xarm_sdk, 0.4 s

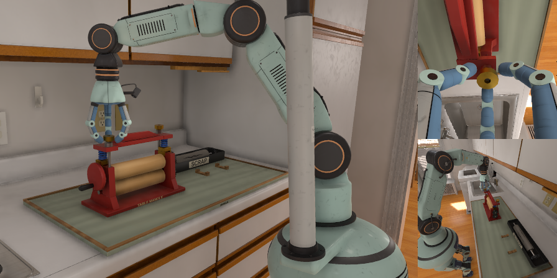R 432 325 224, -1 0 -100, -84 54 0, 35, tips 0 -25 147, 22 13 146, -21 12 147. Base. Camera -379 868 426, 63 -75 -21, -76 -65 4
arm.set_servo_cartesian([431.8, 325.4, 224.4, 179.7, -0.1, -122.7])
arm.set_gripper_position(207)
arm.move_thumb(0.0, -25.4, 146.5)
arm.move_index(22.4, 12.9, 146.4)
arm.move_middle(-21.4, 12.4, 146.8)
base.move(0.0, 0.0, 0.0)

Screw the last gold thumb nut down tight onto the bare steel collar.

arm.set_servo_cartesian([431.9, 325.2, 224.4, 179.4, 0.2, -70.8])
arm.set_gripper_position(147)
arm.move_thumb(0.0, -20.4, 146.5)
arm.move_index(18.4, 10.9, 146.3)
arm.move_middle(-16.4, 9.4, 146.8)
